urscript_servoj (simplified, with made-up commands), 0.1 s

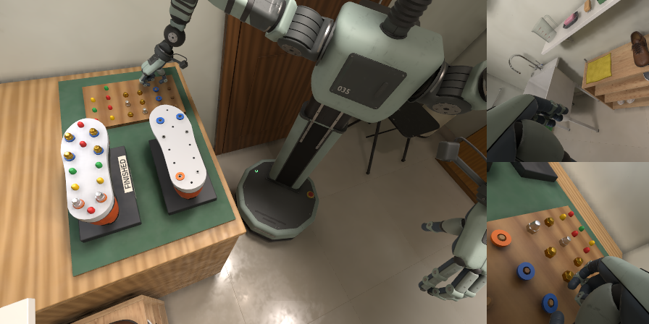R joints 140 62 -81 97 -55 15 -35, 163 -657 54, 0 0 -100, 77 -64 0, 20, tips 13 17 91, 14 62 91, 5 37 62, -8 34 56. L joints 150 21 49 97 55 -18 -17, 546 135 379, 0 0 -100, -100 0 0, 81, tips 13 10 103, 18 -89 104, 3 -89 105, -11 -90 102. Torso joints 810. Base. Camera 750 -158 737, -53 -8 -84, -38 91 15
right: servoj([2.4384, 1.0763, -1.4146, 1.6950, -0.9553, 0.2703, -0.6134])
right: rq_move(192)
right: set_thumb([0.013, 0.017, 0.091])
right: set_index([0.014, 0.062, 0.091])
right: set_middle([0.005, 0.037, 0.062])
right: set_ring([-0.008, 0.034, 0.056])
left: servoj([2.6157, 0.3698, 0.8507, 1.6848, 0.9677, -0.3082, -0.2966])
left: rq_move(0)
left: set_thumb([0.013, 0.010, 0.103])
left: set_index([0.018, -0.089, 0.104])
left: set_middle([0.003, -0.089, 0.105])
left: set_ring([-0.011, -0.090, 0.102])
set_torso([0.810])
set_base([0.000, 0.000, 0.0000])

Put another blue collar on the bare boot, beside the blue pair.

right: servoj([2.4372, 1.0812, -1.4096, 1.6895, -0.9512, 0.2706, -0.6136])
set_base([0.000, 0.000, 0.0004])
